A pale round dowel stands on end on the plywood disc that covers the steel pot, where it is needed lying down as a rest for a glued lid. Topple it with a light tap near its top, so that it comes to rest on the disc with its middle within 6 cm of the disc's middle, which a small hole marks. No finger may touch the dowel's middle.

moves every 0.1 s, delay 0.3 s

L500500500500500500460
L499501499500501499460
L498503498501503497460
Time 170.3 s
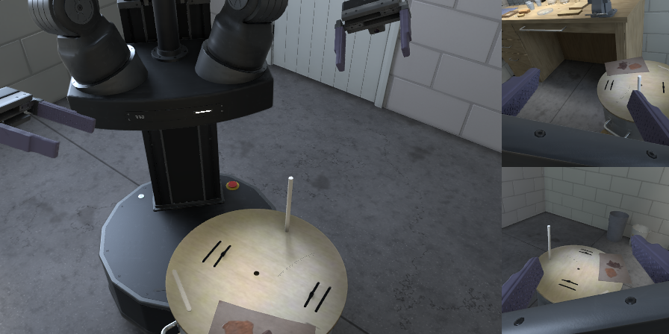C540 R433611399595522479487468406110e371528463 L557604450487534407412539526110e508525537

L496505497503507495500
L494508495504510493460
L493511494504512491460
L491512493505513489460
L490513492505514489460
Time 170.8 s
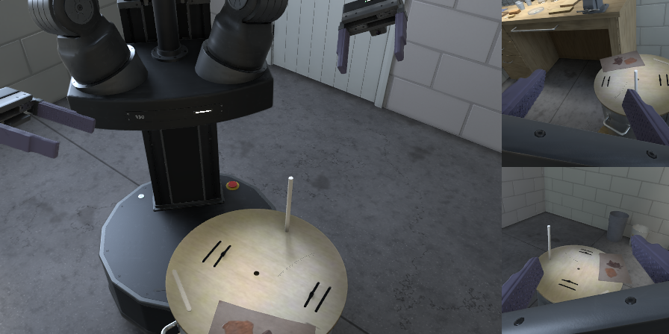C540 R433611399595522479487468406110e371528463 L556607448481539410418545536088e512524536

L490513492505514489460
L490514491505513489460
L490513491505513489460
L490514491505513488460
L489514491504513488466
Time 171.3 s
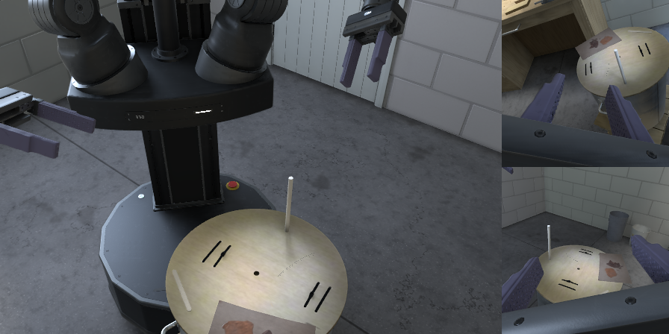C540 R433611399595522479487468406110e371528463 L550614443468552421442555560043e519523531

L488515491504514489500
L488515491505514489500
L488515491505513488500
L488516490504513488500
L488516490504513488500
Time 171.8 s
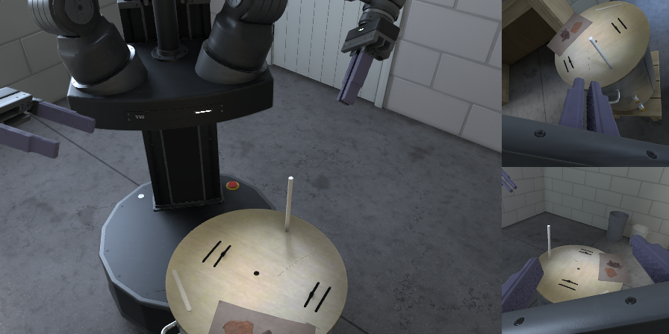C540 R433611399595522479487468406110e371528463 L544623438462567436473558577000e524522526

L488516490504513488500
L487517490504513488500
L487518490503513488500
L487518490503513488500
L487518490503513488500
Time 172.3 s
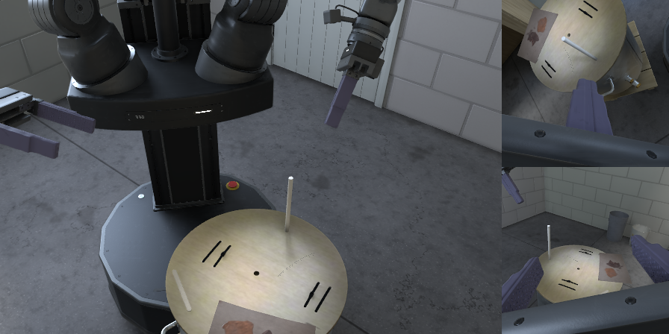C540 R433611399595522479487468406110e371528463 L537632432465580452507553584000e528522518

L487519491503512488500
L488518491503511489500
R500499501 L491514493502509491500
L494510496501506494500
L496505498501503496500
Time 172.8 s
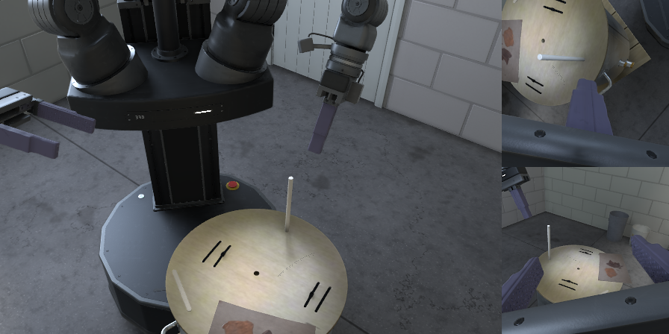C540 R433611399595522479487468406110e371528463 L530643426474590465539543582000e532521507

hold
hold
hold
hold
hold
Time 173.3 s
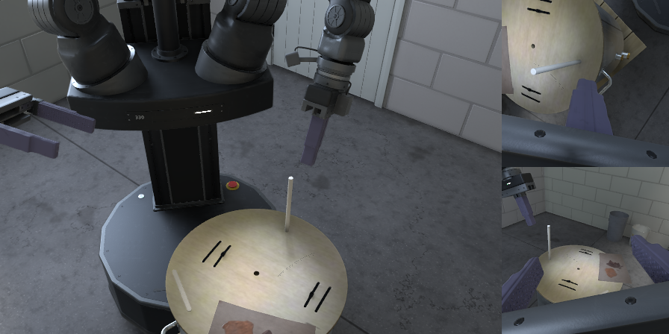C540 R433611399595522479487468406110e371528464 L528646424478592468546539580000e533522503

L500499502
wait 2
L499500500
L497502496
L494504492
L490504486
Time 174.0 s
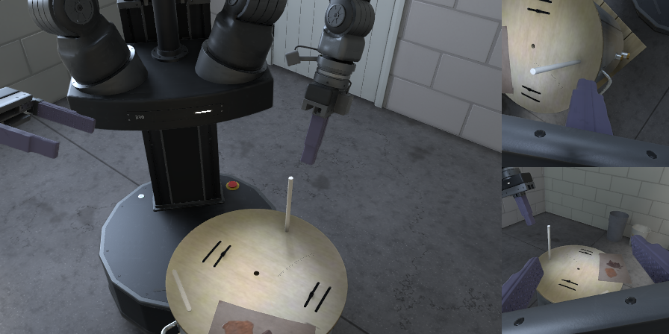C540 R433611399595522479487468406110e371528464 L528646425478592468546539580000e533522504

L488503480
L486502477
L486500477
L489497484
L494495492
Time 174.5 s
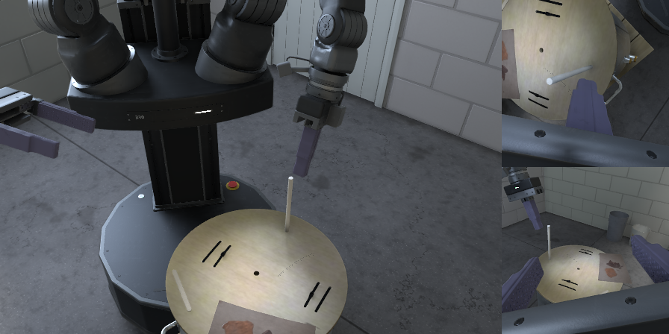C540 R433611399595522479487468406110e371528464 L523648415478592469546538580000e535523494

hold
L500498500
hold
hold
hold
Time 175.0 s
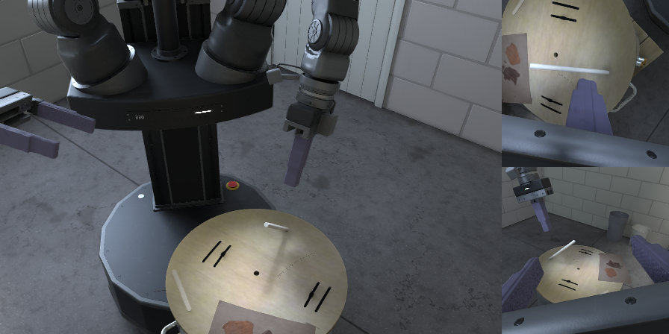C540 R433611399595522479487468406110e371528464 L520647410478592468546538580000e535523491

hold
L502497503500500501540
L504493506500500501540
L506487510500500500540
L507483515500500500540
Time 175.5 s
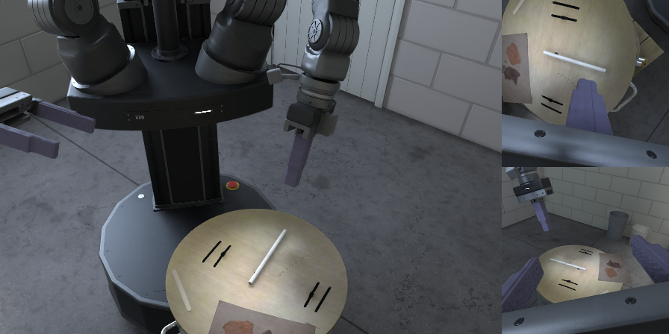C540 R433611399595522479487468406110e371528464 L520646411477592468546539580000e535523492

L509480517500500500540
L510479517500500500540
L510480516500500500540
L508482515500500500540
L506486511500500500540
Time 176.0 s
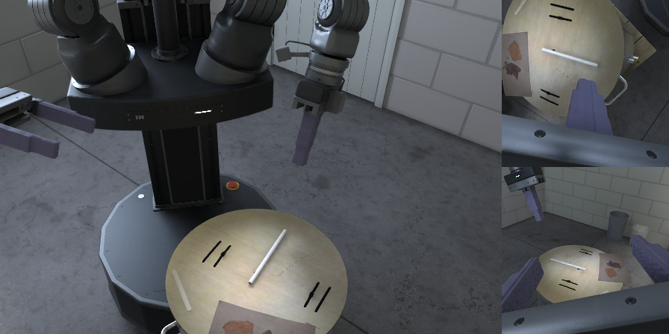C540 R433611399595522479487468406110e371528463 L524637418477592468546539580004e532521505

L504491508501500500540
L502496504501500500540
L501499501500500500540
L501500500500500500540
L500500500500500500540
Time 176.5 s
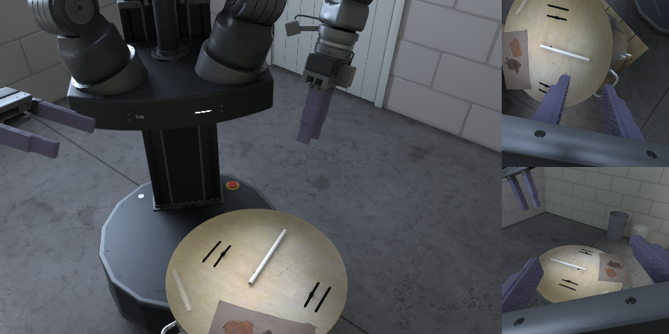C540 R433611399595522479487468406110e371528464 L527630423477592468546539580049e529521514

L500499501500500500540
L500499501500500500534
hold
hold
hold
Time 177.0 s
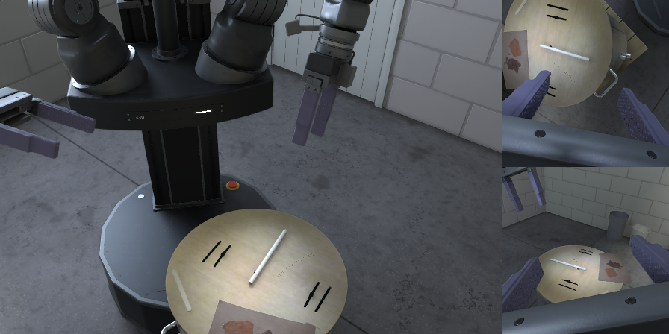C540 R433611399595522479487468406110e371528464 L527630423477592468546539580094e529521514

hold
hold
hold
hold
hold
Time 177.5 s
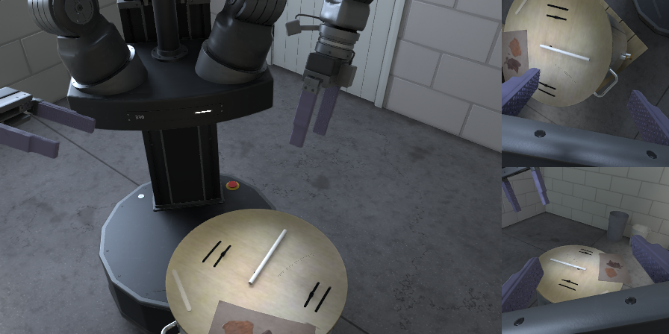C540 R433611399595522479487468406110e371528464 L527630423477592468546539580110e529521514

hold
hold
hold
hold
hold
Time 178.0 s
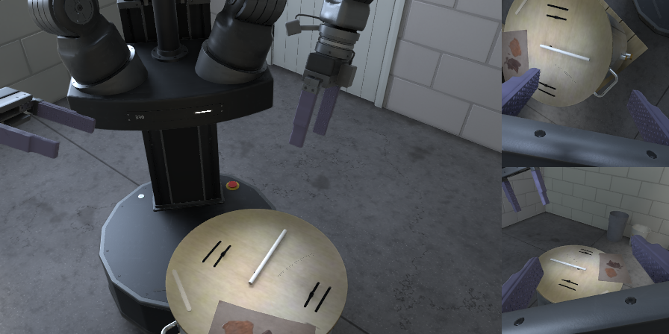C540 R433611399595522479487468406110e371528464 L527630423477592468546539580110e529521514

done
